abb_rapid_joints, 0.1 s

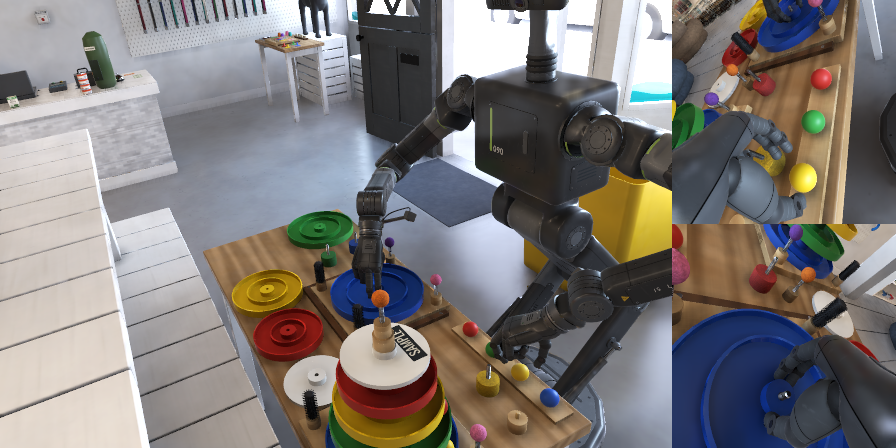R joints 28 41 -49 111 48 -58 -3, 399 -110 41, 0 0 -100, 60 80 0, 35, tips 15 21 124, 24 71 125, 6 72 125, -10 43 56, -22 42 51. L joints 20 88 -60 126 68 -22 -12, 282 288 61, 0 0 -100, -62 78 0, 47, tips 15 -16 124, 24 -77 126, 6 -78 125, -10 -40 66, -22 -39 60. Torso joints 288. Base. Camera 890 879 845, -33 -81 -48, -90 42 -10
T_ROB_R: MoveAbsJ [28.3,41.3,-49.2,111.3,47.8,-58.4,-2.5], vmax, fine, tool0;
T_ROB_R: g_MoveTo 35.3;
T_ROB_R: Set_thumb [14.9,21.3,124.2];
T_ROB_R: Set_index [23.8,71.1,125.3];
T_ROB_R: Set_middle [6.2,72.0,125.0];
T_ROB_R: Set_ring [-9.9,42.9,55.9];
T_ROB_R: Set_little [-22.0,41.9,51.2];
T_ROB_L: MoveAbsJ [20.1,87.8,-59.6,126.4,68.3,-22.4,-11.5], vmax, fine, tool0;
T_ROB_L: g_MoveTo 46.9;
T_ROB_L: Set_thumb [15.1,-15.6,124.2];
T_ROB_L: Set_index [23.8,-77.4,125.8];
T_ROB_L: Set_middle [6.0,-77.7,125.1];
T_ROB_L: Set_ring [-9.6,-39.9,66.3];
T_ROB_L: Set_little [-21.6,-39.3,59.7];
Set_torso [288.1];
Set_base [0.0,0.0,0.0];

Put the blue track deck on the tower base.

T_ROB_R: MoveAbsJ [28.5,41.4,-49.3,111.5,48.3,-58.4,-3.0], vmax, fine, tool0;
T_ROB_R: g_MoveTo 38.7;
T_ROB_R: Set_thumb [14.9,19.3,124.2];
T_ROB_R: Set_index [23.7,73.7,125.3];
T_ROB_R: Set_middle [6.2,74.5,124.9];
T_ROB_R: Set_ring [-10.0,43.1,55.7];
T_ROB_R: Set_little [-21.6,42.0,51.3];
T_ROB_L: g_MoveTo 47.1;
T_ROB_L: Set_thumb [15.2,-15.7,124.2];
T_ROB_L: Set_index [23.4,-78.2,125.9];
T_ROB_L: Set_middle [5.9,-77.7,125.0];
T_ROB_L: Set_ring [-9.6,-40.0,66.0];
T_ROB_L: Set_little [-21.4,-39.3,59.8];
Set_base [-0.1,0.1,0.0];
